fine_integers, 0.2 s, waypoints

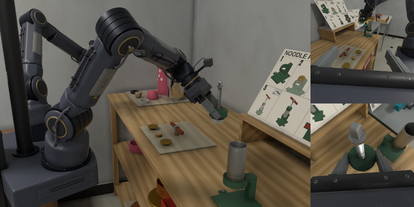R 475 -432 226, 36 -60 -71, -86 -51 0, 58. L 428 215 285, 7 -99 -13, -100 -6 -5, 110. Base. Camera -262 -1044 546, 59 75 -30, 79 -61 0
47530,-43151,22607,22621,-12913,9321,5821,42789,21488,28529,13289,-13087,12325,11000,0,0,0

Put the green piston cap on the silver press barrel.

44758,-47929,23532,21573,-13973,8969,4975,42789,21500,28541,13292,-13094,12337,11000,4,-7,0
